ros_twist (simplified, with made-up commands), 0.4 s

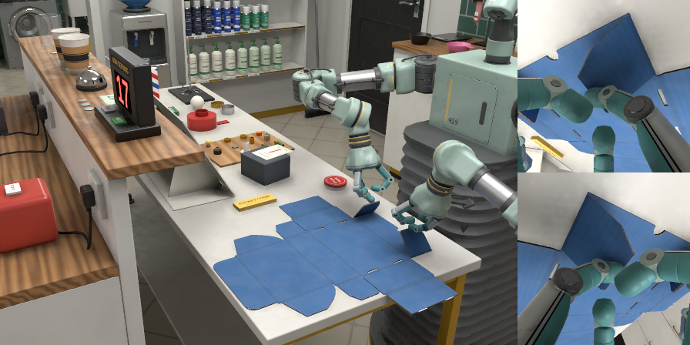R 376 -49 838, -1 36 -93, -1 93 36, 18, tips 0 13 138, 16 9 108, -16 10 108. L 374 127 837, 0 -36 -93, -1 93 -36, 17, tips 0 -12 140, 17 -9 108, -17 -10 108. Base. Camera 1260 970 1531, -43 -80 -42, -88 47 0

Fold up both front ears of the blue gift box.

right_twist: {linear: {x: -0.001, y: 0.045, z: -0.064}, angular: {x: 0.00, y: 0.00, z: 0.00}}
right_gripper: {position: 0.011}
right_thumb: {thumb_x: 0.000, thumb_y: -0.015, thumb_z: 0.011}
right_index: {index_x: 0.000, index_y: 0.000, index_z: 0.000}
right_middle: {middle_x: 0.000, middle_y: 0.000, middle_z: 0.000}
left_twist: {linear: {x: -0.002, y: -0.046, z: -0.065}, angular: {x: 0.02, y: 0.01, z: 0.00}}
left_gripper: {position: 0.010}
left_thumb: {thumb_x: 0.000, thumb_y: 0.019, thumb_z: 0.012}
left_index: {index_x: 0.000, index_y: 0.000, index_z: 0.000}
left_middle: {middle_x: 0.000, middle_y: 0.000, middle_z: 0.000}
cmd_vel: {linear: {x: 0.000, y: 0.000}, angular: {z: 0.000}}
